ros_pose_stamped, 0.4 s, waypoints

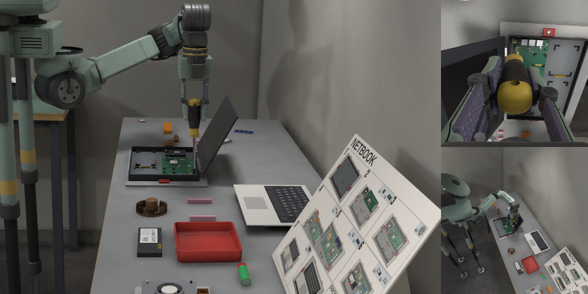R 592 -173 190, 2 0 -100, -100 -4 -2, 31. Base. Camera 486 -1881 592, 10 96 -28, 99 -9 4
pose: {position: {x: 0.5920, y: -0.1728, z: 0.1904}, orientation: {x: -0.723, y: 0.691, z: -0.004, w: 0.006}}
gripper: {position: 0.0308}
base: {forward: 0.0000, left: 0.0000, turn_left: 0.000}

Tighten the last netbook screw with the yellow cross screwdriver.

pose: {position: {x: 0.5925, y: -0.1717, z: 0.1863}, orientation: {x: -0.343, y: 0.939, z: -0.002, w: 0.000}}
gripper: {position: 0.0213}
base: {forward: 0.0000, left: 0.0001, turn_left: 0.000}
